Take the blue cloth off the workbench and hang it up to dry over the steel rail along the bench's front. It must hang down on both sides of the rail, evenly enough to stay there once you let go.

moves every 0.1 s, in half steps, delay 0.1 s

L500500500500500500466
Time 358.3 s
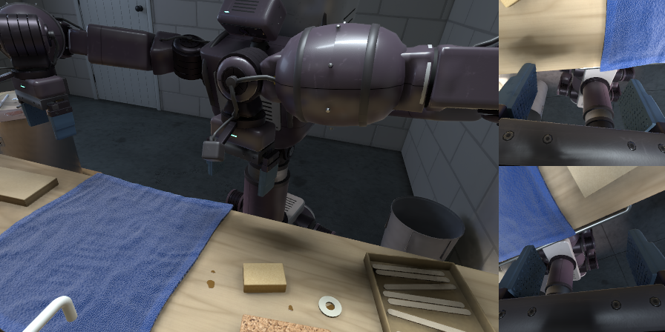C531 R401572398501600500416501554094e367539477 L501574364501600500416501554094e583519336

L488502505500508500500
L467506512499520502500
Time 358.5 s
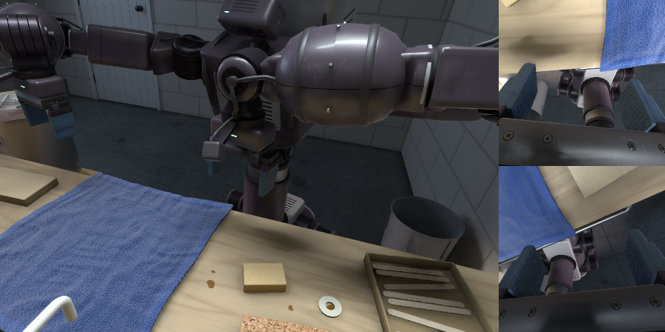C531 R401572398501600500416501554094e367539477 L501574364501600500416501554094e583519336

L450510519499530502500
L444512521500536500500
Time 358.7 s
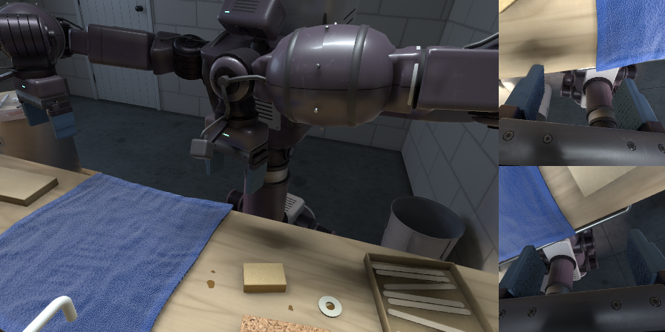C531 R401572398501600500416500554094e367539477 L497575365500600500421500562072e579519335

L444512521500538500500
L443512523500538500500
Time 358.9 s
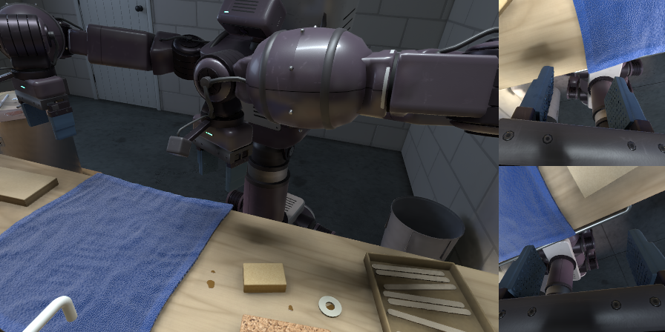C531 R401572398501600500416500554094e367539477 L491576367500600500430500572060e572521333

L443514523500536500500
L444516521500536500500
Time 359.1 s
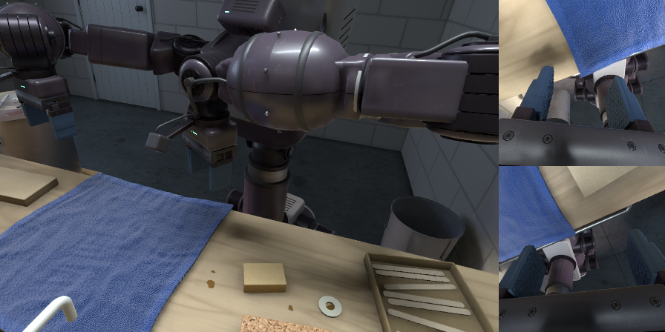C531 R401572398501600500416500554094e367539477 L485577369500600500440500580060e565522332

L447518520501536503500e437510499
L449518521501538503500
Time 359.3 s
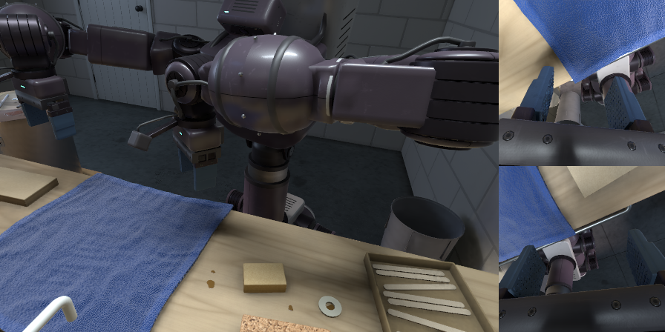C531 R401572398501600500416500554094e367539477 L480579372501600500451500587060e558524331

L450518519499538502500
L450520519500538500500
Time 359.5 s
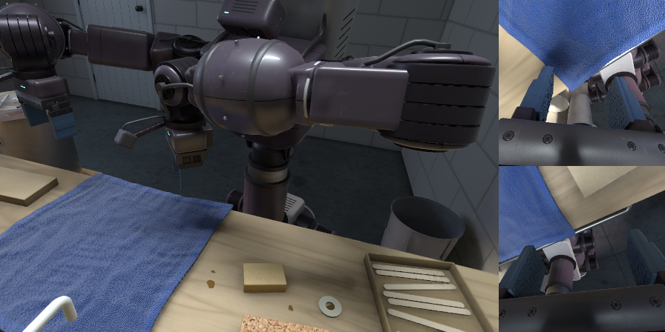C531 R401572398501600500416500554094e367539477 L474581374500600500464500593060e551525331

L451524520500536500500
L454526519500536500500
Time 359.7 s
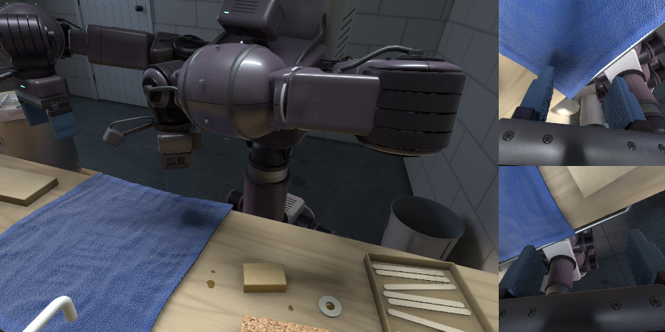C531 R401572398501600500416500554094e367539477 L469583376500600500477500597060e545527331

L455528517499538502500
L455528517499538502500
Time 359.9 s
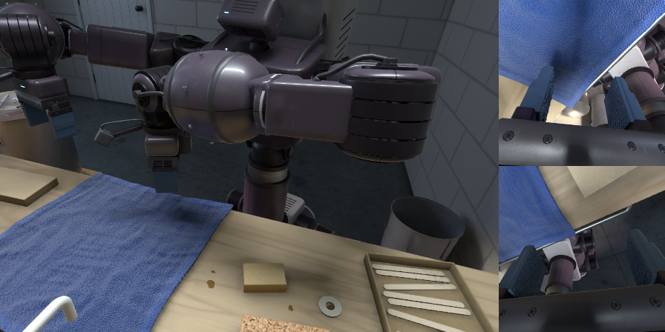C531 R401572398501600500416500554094e367539477 L464586377500600500489500599060e539529332

L457530518500536500500
L460532517500536500500
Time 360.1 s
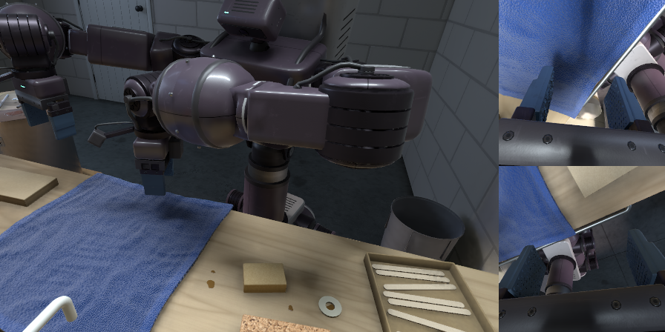C531 R401572398501600500416500554094e367539477 L460589379500600500503500600060e534532333

L460534516500536500500
L463532515499536502500e459516515
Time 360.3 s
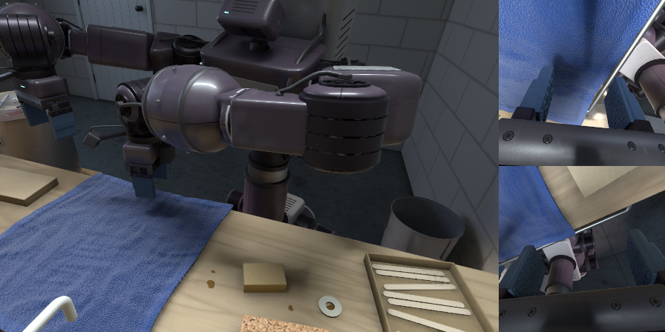C531 R401572398501600500416500554094e367539477 L456593381500600500516500599060e529534334

L472524510499526502500
hold
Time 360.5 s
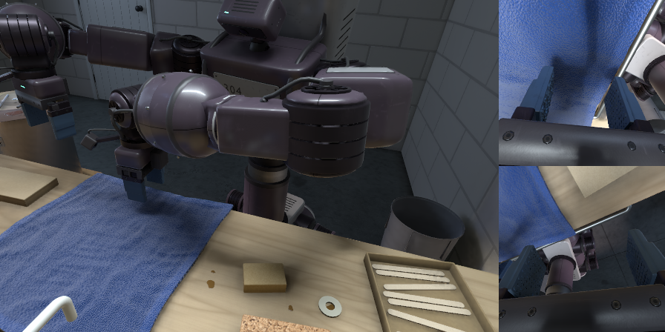C531 R401572398501600500416500554094e367539477 L452596382500600500528500596060e525536335

L499502502500502500500
hold
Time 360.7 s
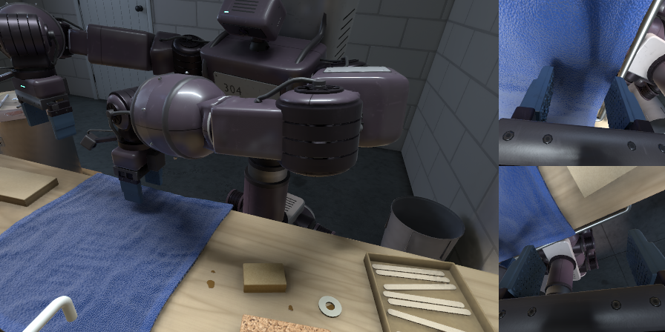C531 R401572398501600500416501554094e367539477 L451596383500600500531500595060e523537336

L500500500
L499508497
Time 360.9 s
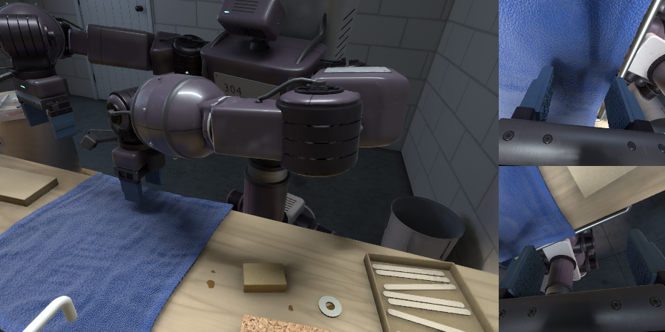C531 R401572398501600500416501554094e367539477 L451596383500600500531500595060e523537336

L499522497
L499530497
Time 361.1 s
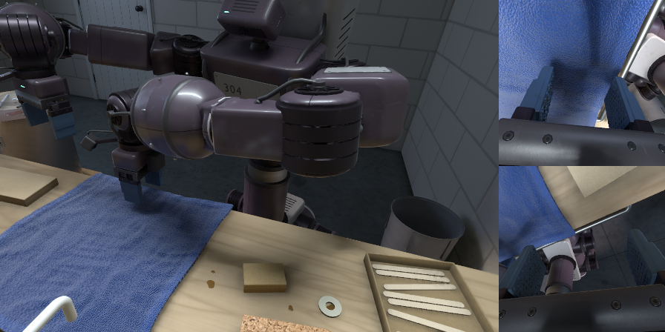C531 R401572398501600500416501554094e367539477 L451597382500600500531500595060e523537336

L499530497
L499524497
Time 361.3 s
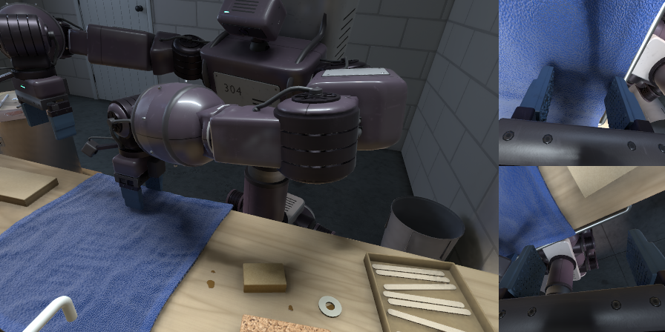C531 R401572398501600500416501554094e367539477 L451601382500600500531500595060e523539336

L500520500
L500512500
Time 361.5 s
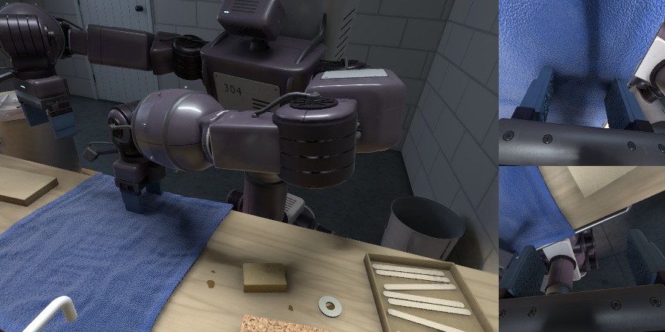C531 R401572398501600500416501554094e367539477 L451603382500600500531500595060e523541336

hold
L500508500
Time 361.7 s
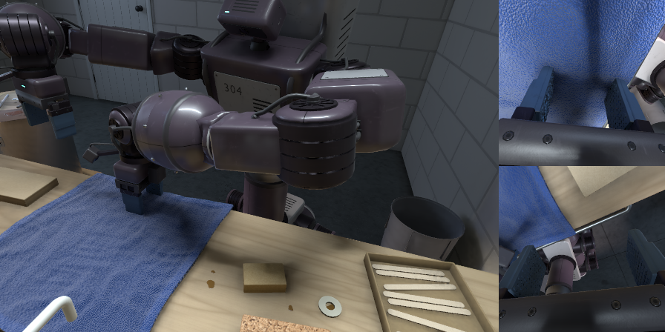C531 R401572398501600500416500554094e367539477 L451603382499600500531500595060e523541336

hold
L500506500500500500488
hold
L501506503500500500490
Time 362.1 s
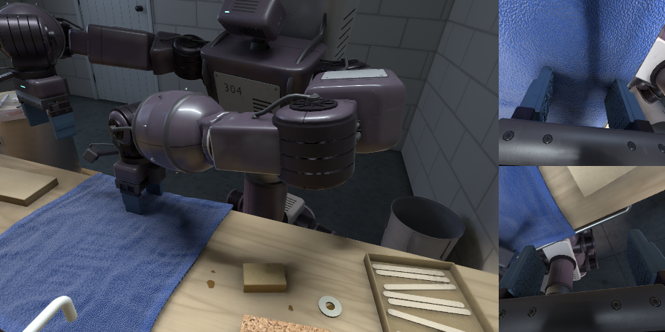C531 R401572398501600500416500554094e367539477 L451603382500600500531500595060e523541336

hold
L503504504500500500490
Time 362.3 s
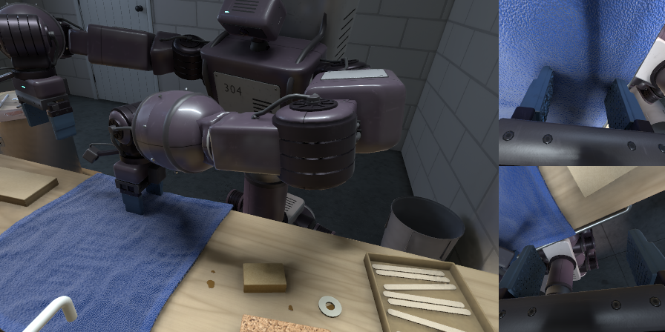C531 R401572398501600500416500554094e367539477 L451603382499600500531500595055e523541336

L503504504500500500490
L503504504501500498490
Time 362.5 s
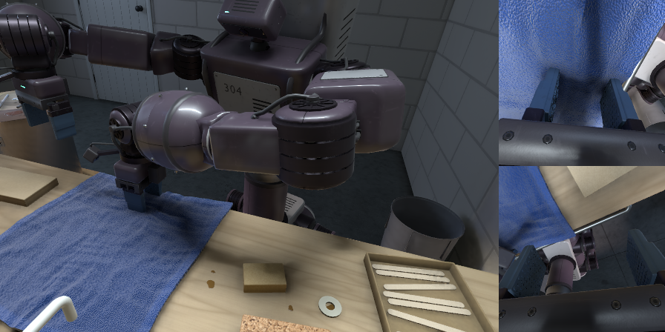C531 R401572398501600500416501554094e367539477 L451603382499600500531500595049e523541336

L502504505501500498490
L502504505500500500490
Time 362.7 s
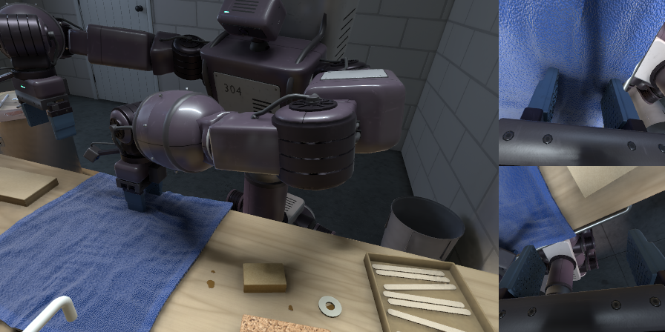C531 R401572398501600500416501554094e367539477 L451603383500600500531500595050e523541336

L503504504500500500490
L503506504500500500490
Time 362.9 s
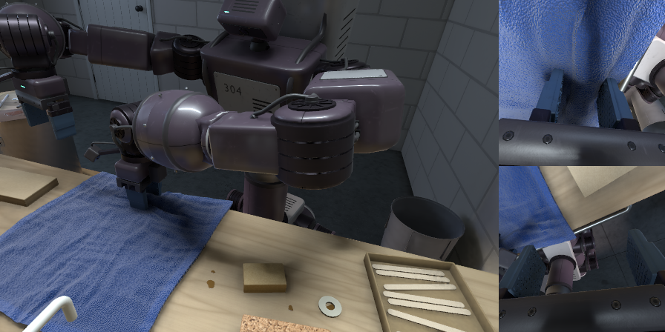C531 R401572398501600500416501554094e367539477 L451603383500600500531500595040e523541336

L503504504500500500490
L501504503500500500490
